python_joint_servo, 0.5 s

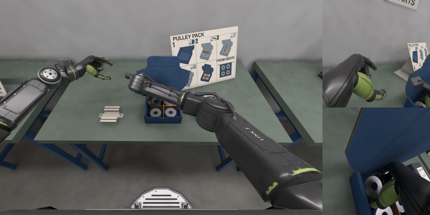R joints 67 -8 -80 54 29 -97 105, 574 28 34, -1 0 -100, 70 -72 -1, 41, tips 16 8 125, 15 84 126, 6 45 63, -10 43 56, -22 42 51. L joints 48 55 -45 82 113 -29 0, 621 246 197, 23 -77 -60, -94 -1 -35, 39, tips 15 -9 124, 15 -84 125, 6 -43 74, -10 -40 66, -21 -39 60. Torso joints 437. Base. Head 0 52. Camera 99 3 580, 62 0 -78, 0 -100 0
right.servo_j([1.172, -0.138, -1.401, 0.936, 0.505, -1.685, 1.834])
right.gripper.move(0.041)
right.move_thumb(0.016, 0.008, 0.125)
right.move_index(0.015, 0.084, 0.126)
right.move_middle(0.006, 0.045, 0.063)
right.move_ring(-0.010, 0.043, 0.056)
right.move_little(-0.022, 0.042, 0.051)
left.servo_j([0.834, 0.956, -0.794, 1.435, 1.969, -0.507, -0.009])
left.gripper.move(0.039)
left.move_thumb(0.015, -0.009, 0.124)
left.move_index(0.015, -0.084, 0.125)
left.move_middle(0.006, -0.043, 0.074)
left.move_ring(-0.010, -0.040, 0.066)
left.move_little(-0.021, -0.039, 0.060)
torso.move(0.437)
base.move(0.000, 0.000, 0.000)
head.move(0.000, 0.900)

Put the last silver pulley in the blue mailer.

right.servo_j([1.224, -0.104, -1.438, 1.007, 0.578, -1.707, 1.867])
right.gripper.move(0.026)
right.move_thumb(0.015, 0.019, 0.125)
right.move_index(0.015, 0.073, 0.126)
right.move_middle(0.006, 0.044, 0.075)
right.move_ring(-0.009, 0.040, 0.066)
right.move_little(-0.021, 0.039, 0.060)
left.servo_j([0.878, 0.978, -0.872, 1.482, 1.879, -0.445, 0.146])
left.gripper.move(0.023)
left.move_thumb(0.015, -0.021, 0.124)
left.move_index(0.015, -0.072, 0.125)
left.move_middle(0.006, -0.044, 0.074)
